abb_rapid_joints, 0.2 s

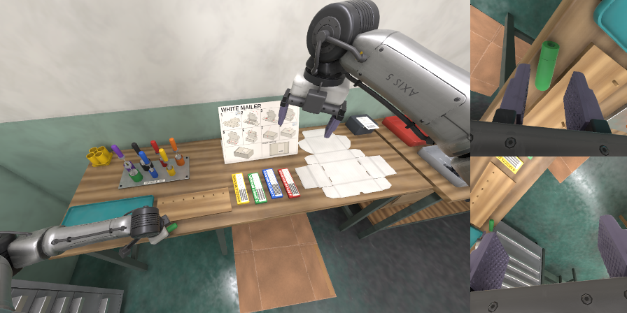R joints 110 5 -87 61 -75 103 -121, 582 19 491, 0 0 -100, 0 -100 0, 94. L joints -5 67 -28 133 40 -89 23, 297 372 69, 10 18 -98, 46 86 21, 38. Torso joints 394. Camera 230 33 740, 59 27 -76, 42 -91 0
T_ROB_R: MoveAbsJ [109.6,4.8,-86.7,61.3,-74.8,103.5,-121.2], vmax, fine, tool0;
T_ROB_R: g_MoveTo 94.0;
T_ROB_L: MoveAbsJ [-4.5,67.0,-28.3,133.3,39.5,-88.6,22.7], vmax, fine, tool0;
T_ROB_L: g_MoveTo 37.8;
Set_torso [394.3];

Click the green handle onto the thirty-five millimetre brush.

T_ROB_R: MoveAbsJ [109.7,4.9,-86.7,61.3,-74.9,103.5,-121.2], vmax, fine, tool0;
T_ROB_L: MoveAbsJ [-3.1,65.6,-28.8,132.8,39.4,-89.7,22.3], vmax, fine, tool0;
